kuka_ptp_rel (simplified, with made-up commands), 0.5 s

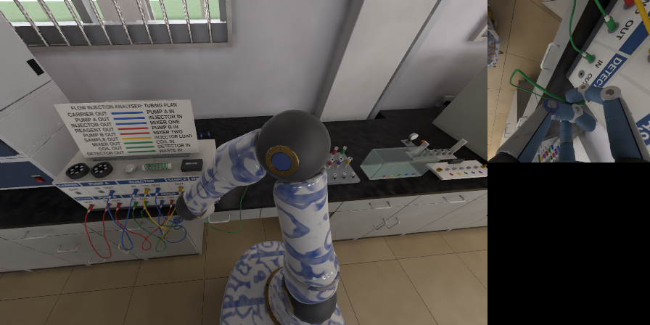R joints -16 20 41 132 -74 39 119, 378 261 123, 49 -1 -87, 87 -2 49, 14, tips 0 28 102, 7 0 129, -9 -1 129. Torso joints 544. Base. Head -5 47. Camera 19 144 748, 68 -6 -73, -9 -100 0

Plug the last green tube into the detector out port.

PTP_REL {A1 -1.50, A2 5.07, A3 -2.19, A4 -2.13, A5 -4.46, A6 -0.08, A7 1.40}
GRIP(11.2)
